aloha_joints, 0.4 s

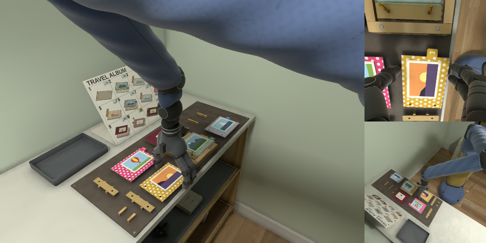R joints 105 0 130 112 47 1 6, 571 -574 22, -1 1 -100, -93 38 1, 117, tips 0 -71 176, 15 70 178, -15 69 178. Torso joints 746. Base. Camera 358 16 633, 24 -81 -53, -96 -29 0
[1.841, -0.001, 2.276, 1.958, 0.826, 0.018, 0.098, 0.77, 0.000, -0.071, 0.176, 0.015, 0.070, 0.178, -0.015, 0.069, 0.178, 0.746, 0.000, 0.000, 0.000]

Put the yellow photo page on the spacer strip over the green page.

[1.841, 0.000, 2.276, 1.957, 0.826, 0.019, 0.098, 0.68, 0.000, -0.065, 0.176, 0.015, 0.062, 0.178, -0.015, 0.061, 0.178, 0.746, 0.000, 0.000, -0.001]
